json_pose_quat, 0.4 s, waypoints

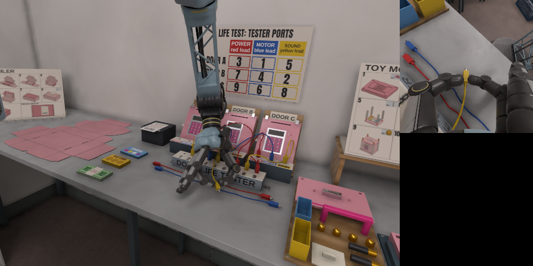R 590 340 37, -8 -63 -77, -99 -1 12, 6, tips 0 -17 157, 30 105 172, 0 12 160, -30 100 174. Base. Camera 375 -188 402, 27 90 -34, 96 -27 5
{"arm": {"position": [0.590, 0.340, 0.037], "rotation": [0.274, 0.682, -0.648, 0.198], "gripper": 0.006, "thumb": [0.000, -0.017, 0.157], "index": [0.030, 0.105, 0.172], "middle": [0.000, 0.012, 0.160], "ring": [-0.030, 0.100, 0.174]}, "base": [0.000, 0.000, 0.000]}

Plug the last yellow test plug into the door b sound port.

{"arm": {"position": [0.588, 0.332, 0.090], "rotation": [0.222, 0.704, -0.656, 0.160], "gripper": 0.000, "thumb": [0.000, -0.011, 0.154], "index": [0.030, 0.108, 0.171], "middle": [0.000, 0.000, 0.153], "ring": [-0.030, 0.099, 0.175]}}
